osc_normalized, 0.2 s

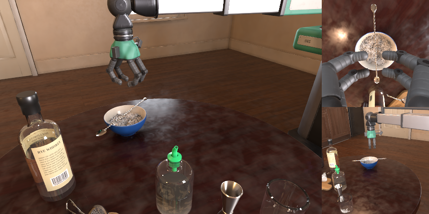R 871 -162 172, 0 0 -100, -62 78 0, 22, tips 18 -19 130, 18 19 130, -18 19 130, -18 -19 130. Camera 1035 507 444, -34 -81 -47, -92 40 -2

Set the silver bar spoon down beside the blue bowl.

done
